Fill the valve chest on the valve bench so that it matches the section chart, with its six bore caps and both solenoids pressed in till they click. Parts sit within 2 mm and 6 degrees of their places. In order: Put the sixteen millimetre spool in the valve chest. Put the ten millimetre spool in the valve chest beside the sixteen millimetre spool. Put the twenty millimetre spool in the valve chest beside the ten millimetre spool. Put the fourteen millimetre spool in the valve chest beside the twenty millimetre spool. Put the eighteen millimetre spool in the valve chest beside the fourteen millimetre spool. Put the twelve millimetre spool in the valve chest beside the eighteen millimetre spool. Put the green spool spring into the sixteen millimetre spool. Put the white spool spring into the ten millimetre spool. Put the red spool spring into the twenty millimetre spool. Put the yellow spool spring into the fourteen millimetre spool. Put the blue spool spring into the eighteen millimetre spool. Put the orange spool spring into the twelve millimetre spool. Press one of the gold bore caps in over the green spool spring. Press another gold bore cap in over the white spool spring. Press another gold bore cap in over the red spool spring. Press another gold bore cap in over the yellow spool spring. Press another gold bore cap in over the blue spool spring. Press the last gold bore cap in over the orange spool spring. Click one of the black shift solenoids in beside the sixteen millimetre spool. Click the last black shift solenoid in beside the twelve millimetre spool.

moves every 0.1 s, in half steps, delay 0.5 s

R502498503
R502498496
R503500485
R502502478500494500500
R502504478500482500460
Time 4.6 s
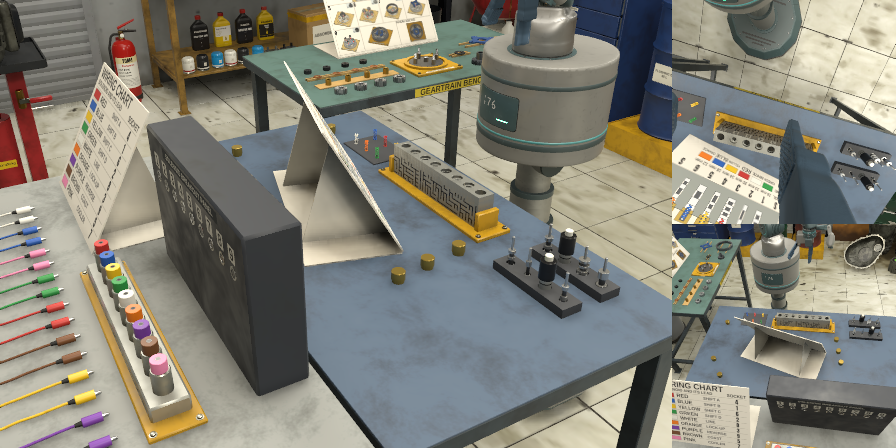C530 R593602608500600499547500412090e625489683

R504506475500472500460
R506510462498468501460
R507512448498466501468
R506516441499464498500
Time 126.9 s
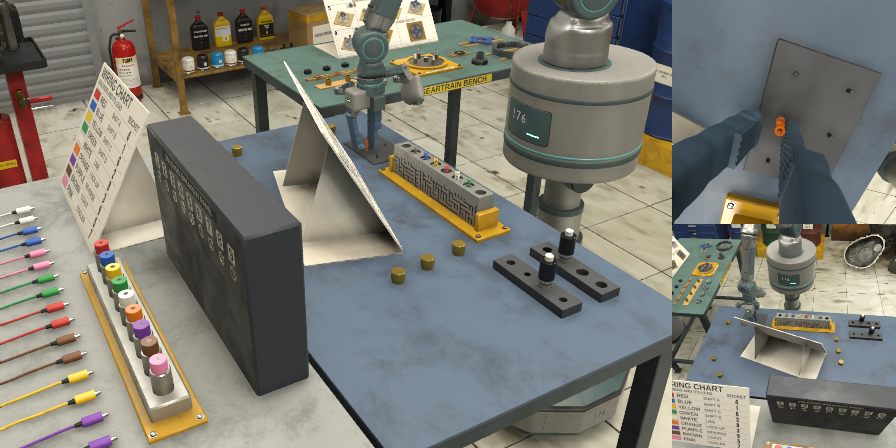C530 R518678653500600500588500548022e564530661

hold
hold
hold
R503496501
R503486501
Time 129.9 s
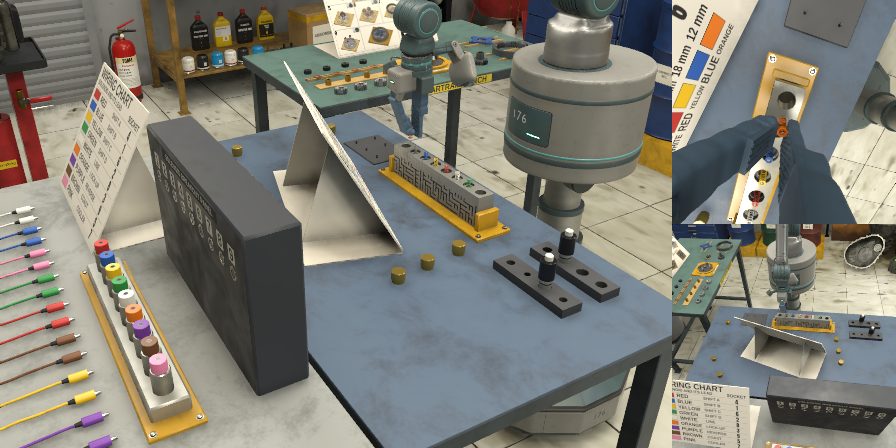C530 R541654612501600501588499547008e589512640

hold
hold
R500498504
hold
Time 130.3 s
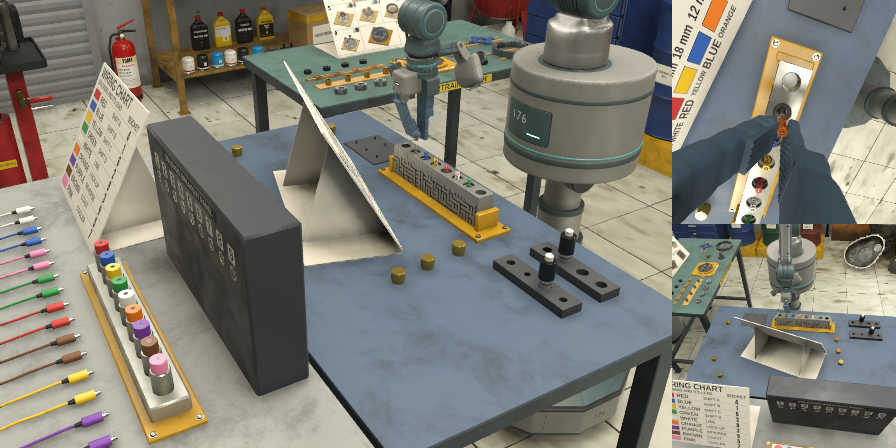C530 R544653607502600501588498547008e590512638

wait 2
R503506501
R504514500
R504518500
R503516501
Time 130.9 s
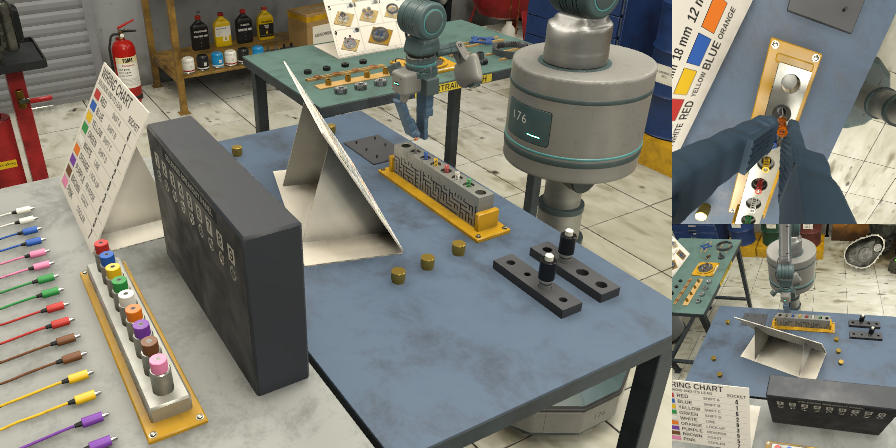C530 R544653608502600501588498547008e590512638

R501518502
R501520502
R501518502
R503512501
hold
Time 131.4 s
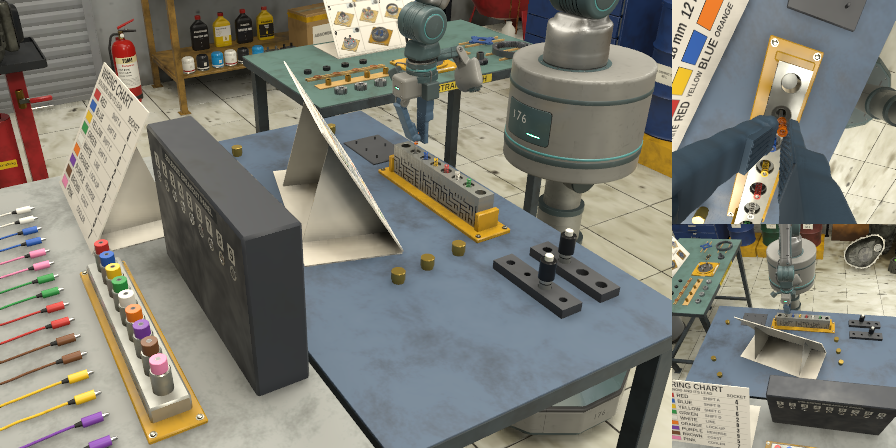C530 R544656608502600501588498547008e589514637

R501500502
hold
hold
R503498501499500498515
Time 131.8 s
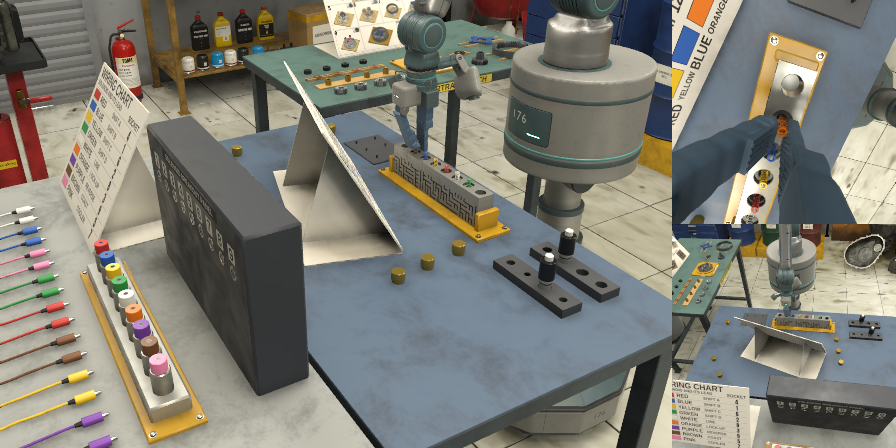C530 R544660608502600501588498547008e586516636

R503498501499500498514
R501498502500500500500
hold
hold
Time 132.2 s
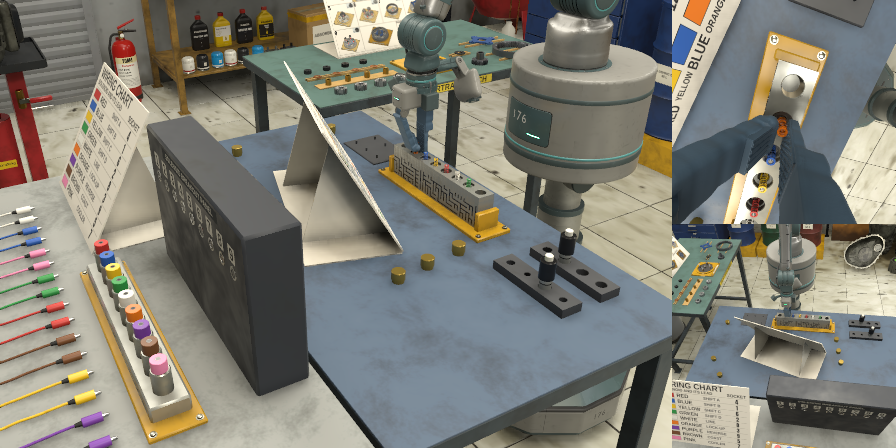C530 R544661608502600501588498547008e586517635

R504496502
R506496503
R506494503
R506492503
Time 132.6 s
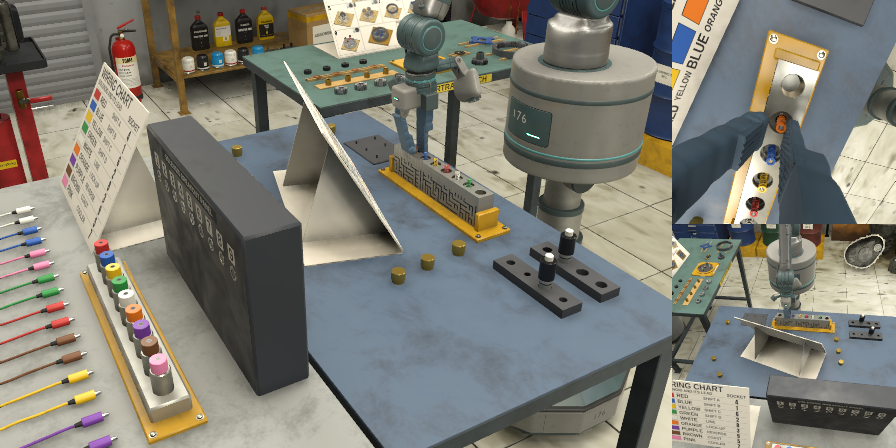C530 R544661608503600501588497547022e586517636

R504482502
R502472499
R503472494
R504482484500500500518
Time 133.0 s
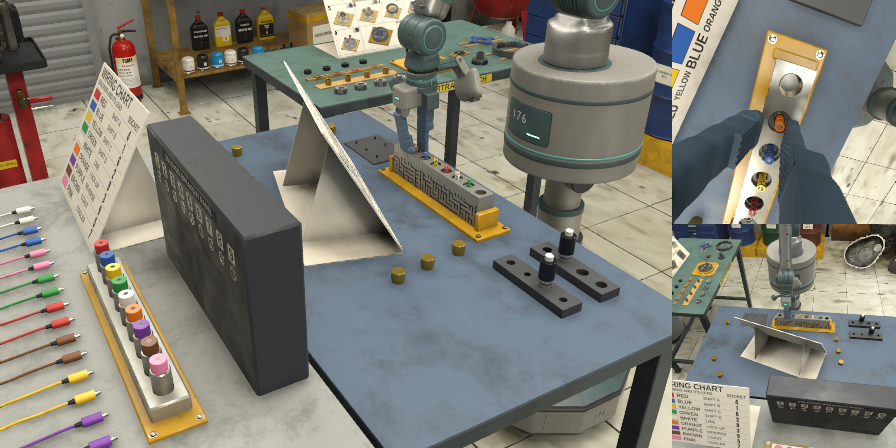C530 R545661608502600501588498547022e586517636

R510492460
R514496435
R520498413
R522498405499500503500
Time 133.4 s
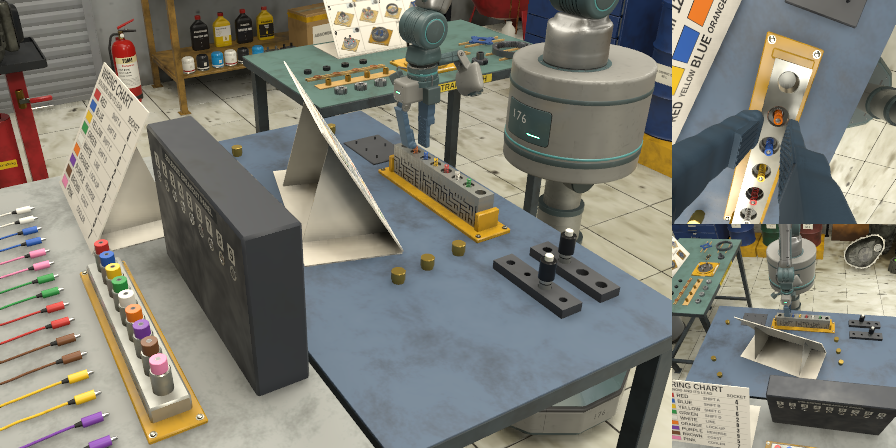C530 R545657608502600501588498547022e588514637

R520500413
R518502426
R517508424
R520514413
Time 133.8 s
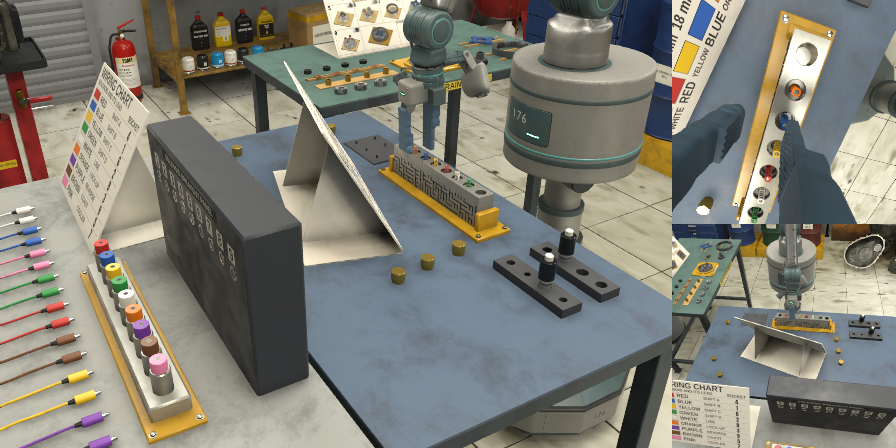C530 R547656597502600501588497547040e590515633

R521522403498500501500
R523526399
R523530399
R522532400497500502500
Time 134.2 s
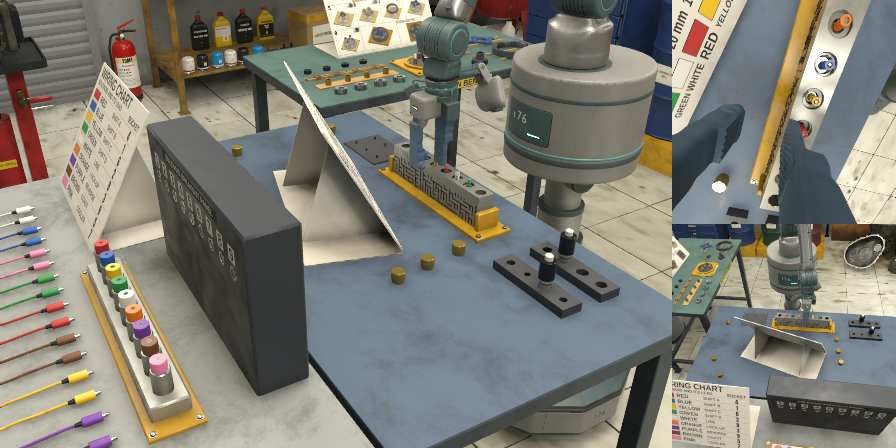C530 R551656579501600501588498547040e593519623

R518536407
R517536417
R513532442
R507524468
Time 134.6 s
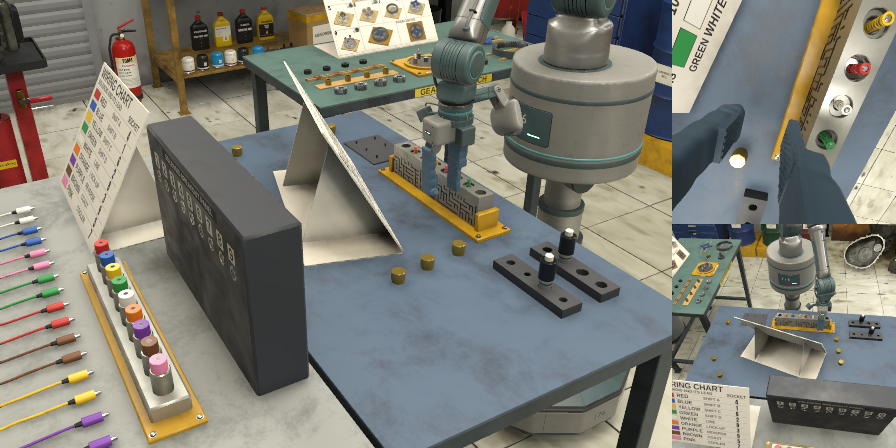C530 R556662558501600501588499547040e595527611

R502512492
hold
hold
hold
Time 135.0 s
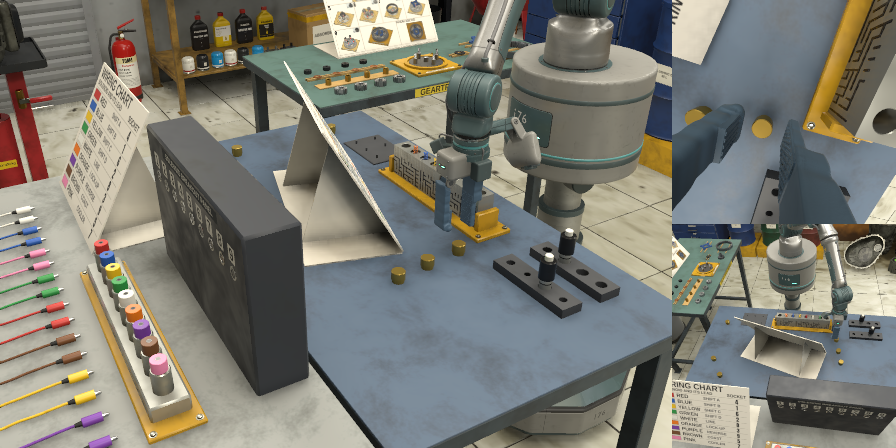C530 R559669541500600501588499547040e597540600

R498512501
R498526501
R498530501
R499522503
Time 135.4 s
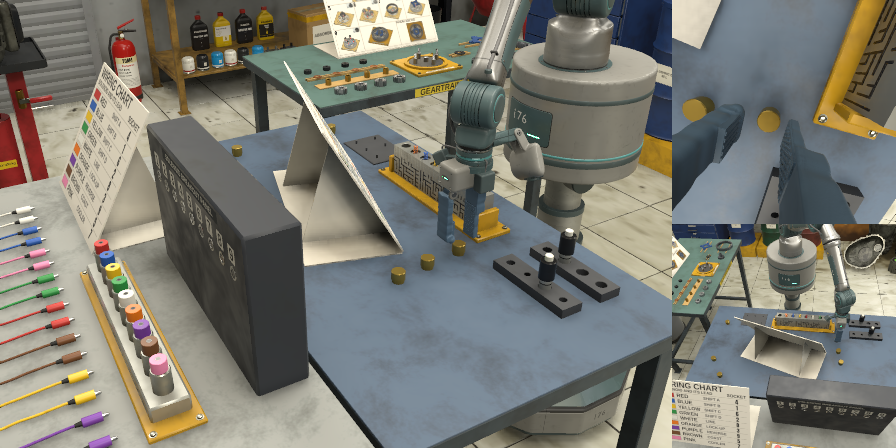C530 R560672536500600500588500547040e597544597

R499512503
R498506501
hold
hold
